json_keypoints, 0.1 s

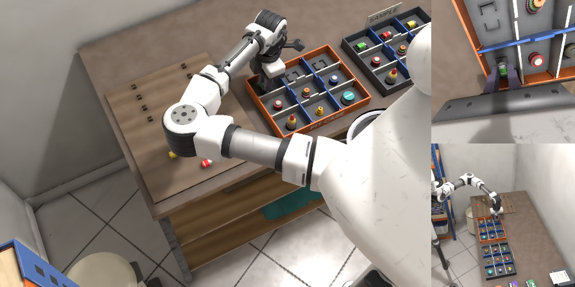R 669 -162 37, 0 0 -100, -97 26 0, 19. Base. Camera 122 418 1085, 41 -29 -87, -65 -76 -5
{"arm": {"points": [668.4, -162.7, 156.7, 687.3, -167.1, 36.7, 650.0, -157.2, 36.6]}, "base": [0.0, 0.0, 0.000]}

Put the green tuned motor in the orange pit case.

{"arm": {"points": [668.4, -162.8, 153.2, 678.3, -164.7, 33.2, 658.9, -159.6, 33.2]}, "base": [-0.2, 0.0, 0.000]}
